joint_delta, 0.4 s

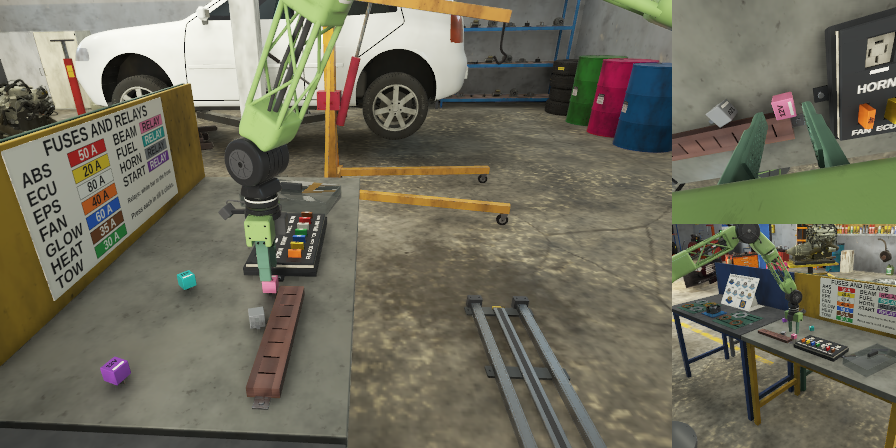R joints 2 62 89 0 29 -26, 953 -30 54, 0 0 -100, 40 -91 0, 46. Torso joints 816. Base. Camera 484 572 510, 42 -81 -42, -89 -45 -2

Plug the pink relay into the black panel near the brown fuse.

R500504499502498498500 B500500500
